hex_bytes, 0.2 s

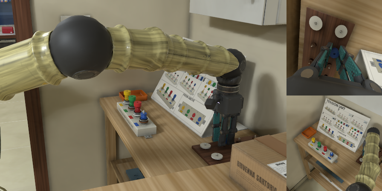R 248 444 890, 0 100 0, -33 0 94, 23. Camera 443, 0 33 94, 100 0 0

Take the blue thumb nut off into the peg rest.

804805800800800800A6F
